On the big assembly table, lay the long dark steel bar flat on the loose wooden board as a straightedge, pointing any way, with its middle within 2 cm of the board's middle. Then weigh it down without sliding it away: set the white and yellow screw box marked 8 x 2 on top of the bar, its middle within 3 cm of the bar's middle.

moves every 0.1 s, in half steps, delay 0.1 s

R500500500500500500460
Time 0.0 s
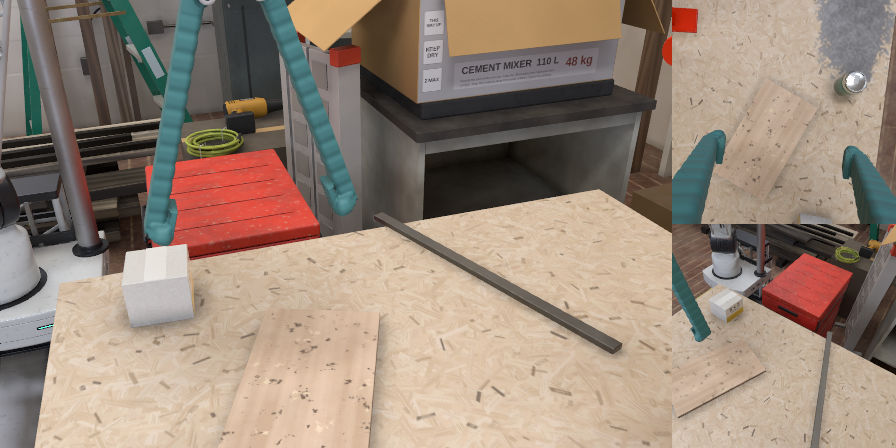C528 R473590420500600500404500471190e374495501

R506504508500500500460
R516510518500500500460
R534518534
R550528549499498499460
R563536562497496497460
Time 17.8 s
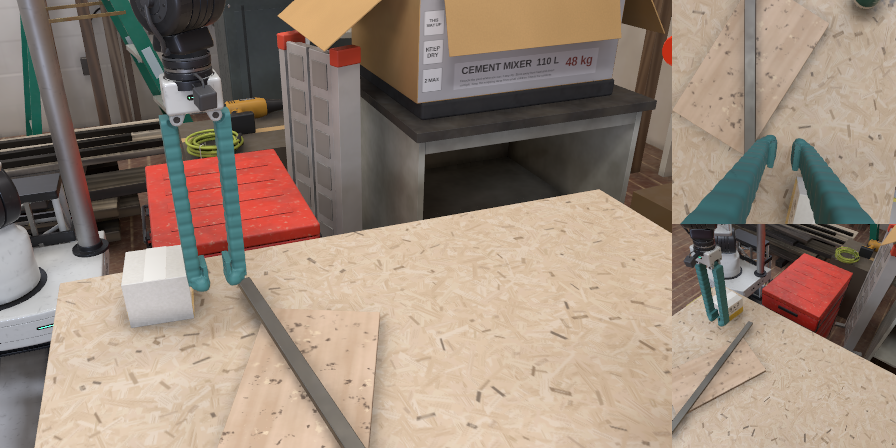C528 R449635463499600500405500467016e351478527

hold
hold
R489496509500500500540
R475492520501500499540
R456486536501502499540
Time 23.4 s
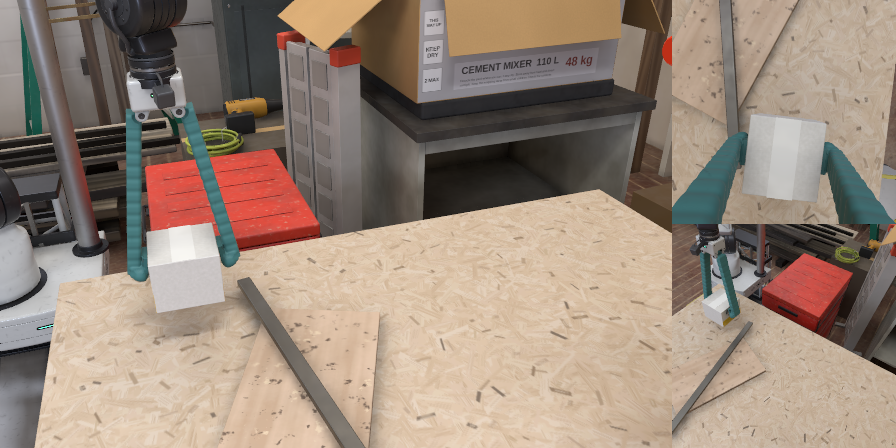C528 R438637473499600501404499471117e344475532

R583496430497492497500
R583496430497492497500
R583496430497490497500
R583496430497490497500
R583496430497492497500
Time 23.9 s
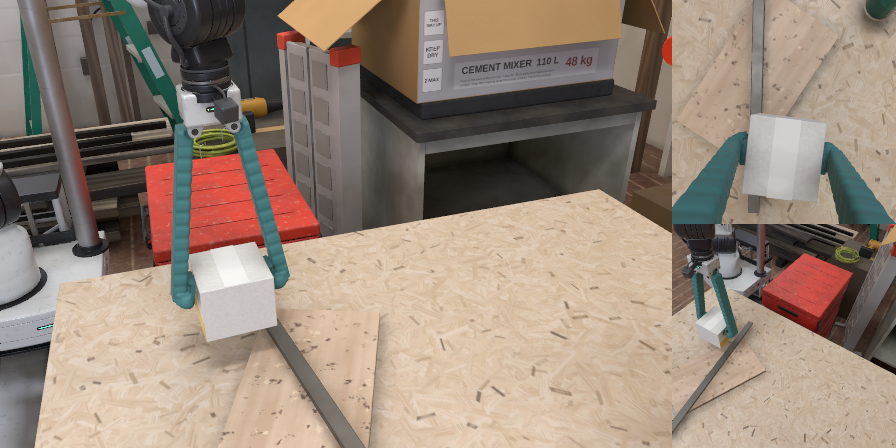C528 R460637454499600501407499463117e364485518

R583498433497492497500
R582498434497492497500
R573502440
R558504450499498496500
R538510467499498496500
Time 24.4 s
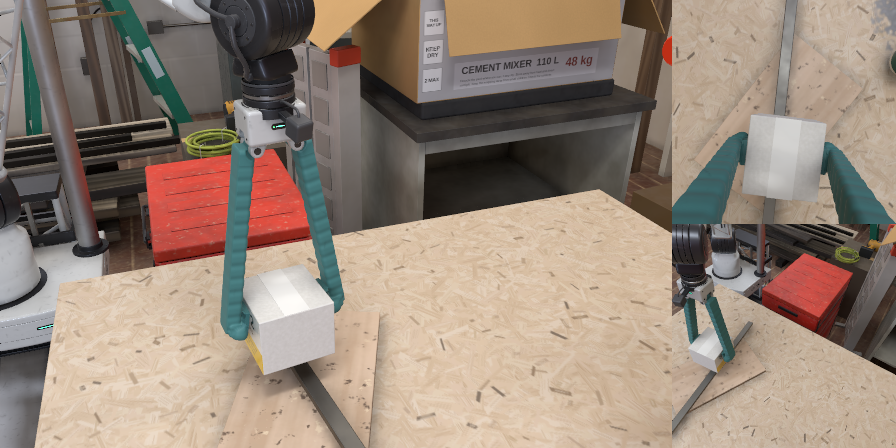C528 R481638437498600501409499458117e381498505

R518512484
R506506494
hold
hold
hold
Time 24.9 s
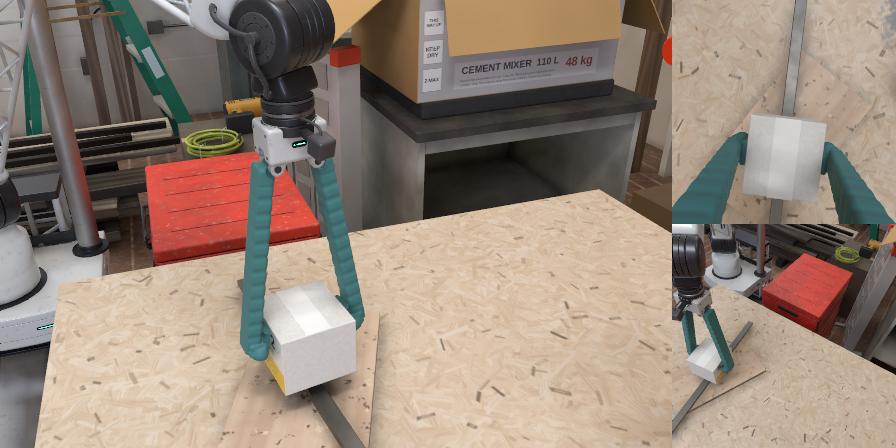C528 R485641433500600500410500457117e383499503

R499494501
hold
hold
R499492501
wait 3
R500506500
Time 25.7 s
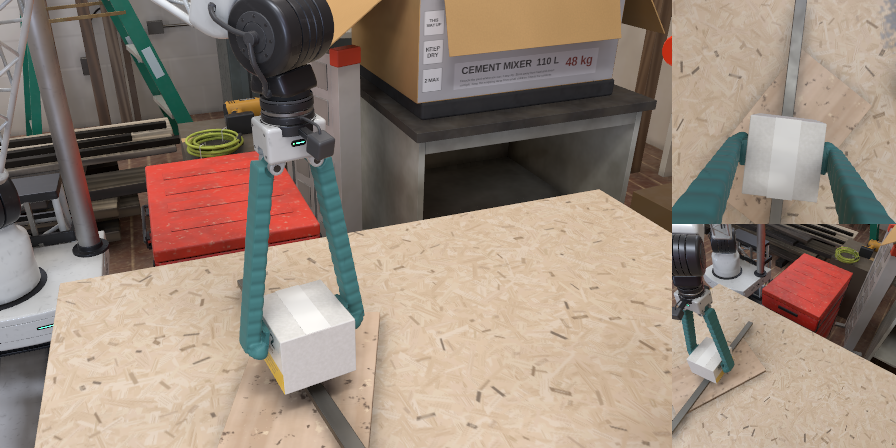C528 R485641434500600500410500457117e383499503

R500516500
R499522501
R499520501
R499516499
R499508499
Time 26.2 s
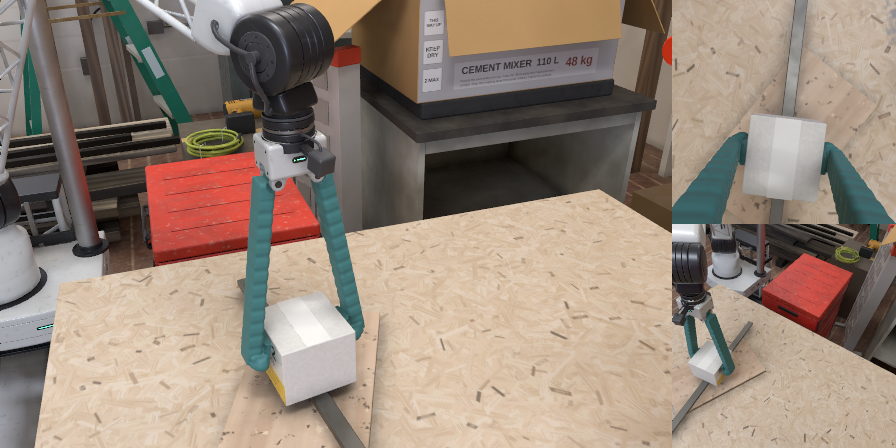C528 R485647434500600500410500457117e384500503

R500500500
hold
hold
hold
R497502500500500500519
hold
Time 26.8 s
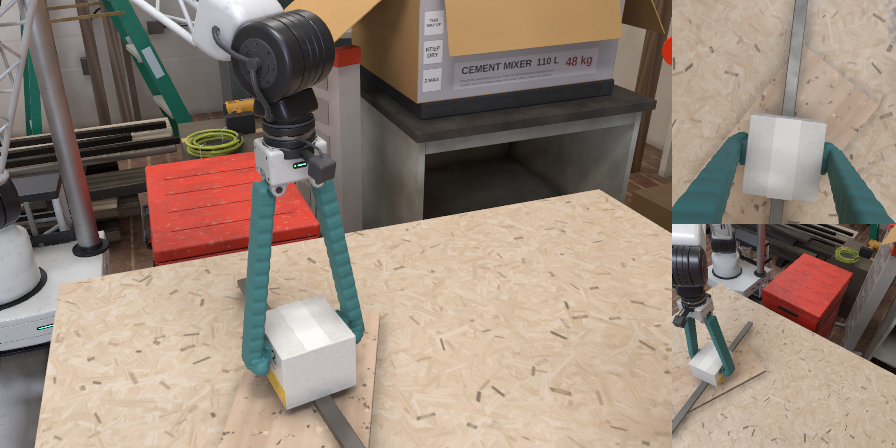C528 R485648434500600500410500457117e384500502

hold
hold
R500500500
hold
R500498500500500500524
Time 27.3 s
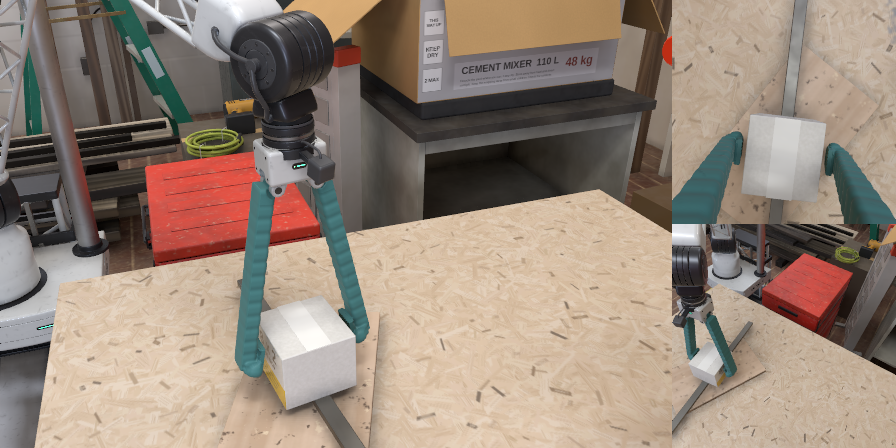C528 R485648434500600500410500457136e384500502

R500486500
R500472500
R499452501
R499436501
R500420500
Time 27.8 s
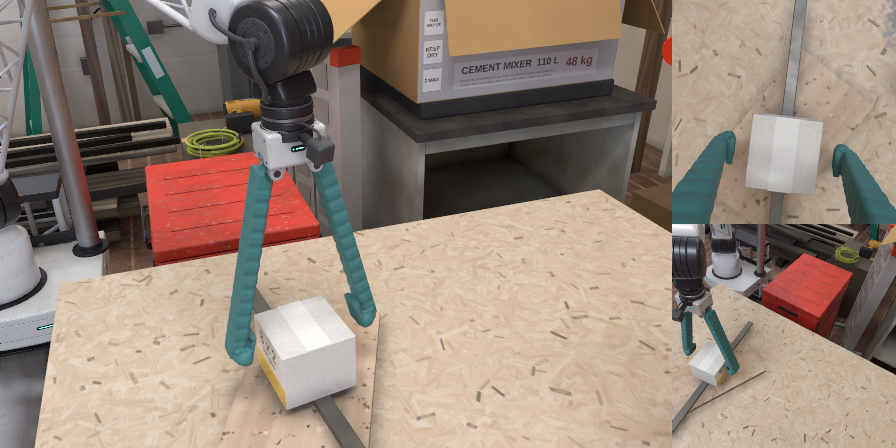C528 R485639434500600500410500457160e382498504

R500414500
R497420500
R499432499
R500452500
R500470500
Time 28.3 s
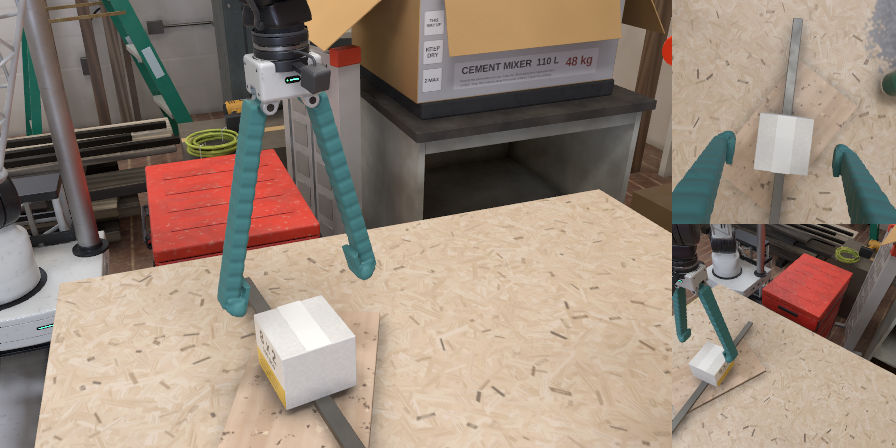C528 R485621434501600500410500457160e379496506

R500486500
hold
hold
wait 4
R501498499
hold
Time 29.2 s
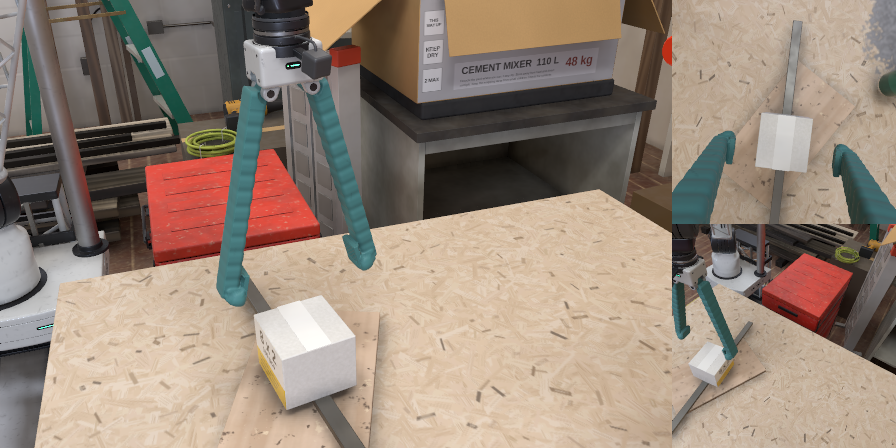C528 R485618434500600500410500457160e379496506

hold
hold
hold
hold
hold
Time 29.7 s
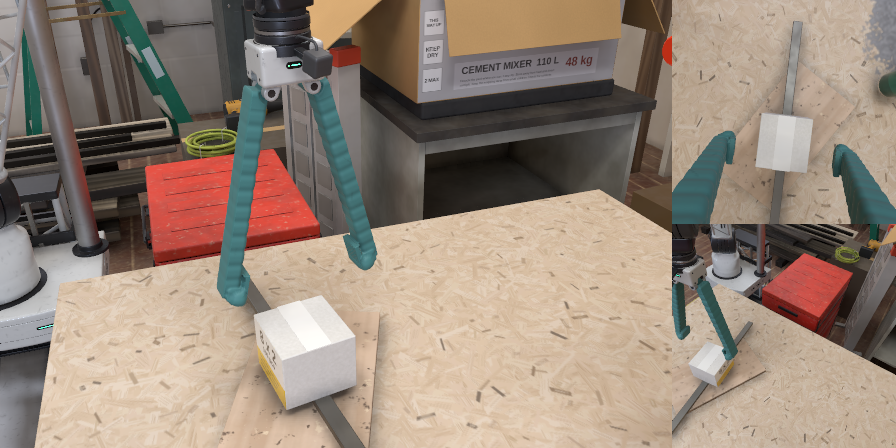C528 R485618434500600500410500457160e380496506

hold
hold
hold
hold
hold
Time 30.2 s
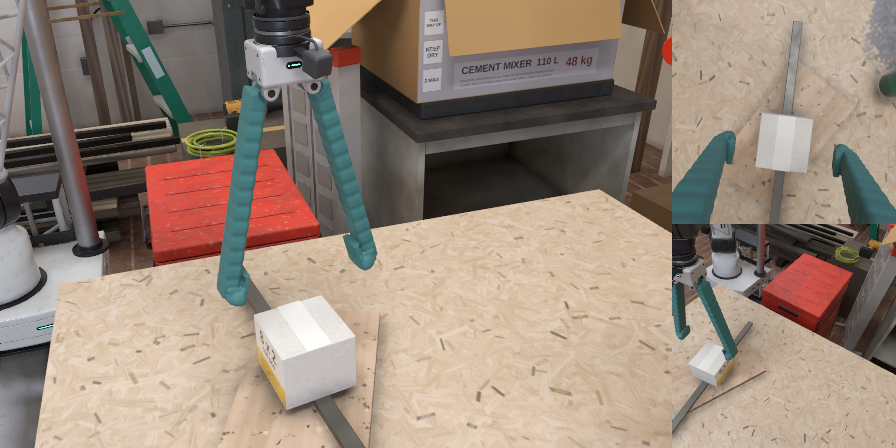C528 R485618434500600500410500457160e380496506

done
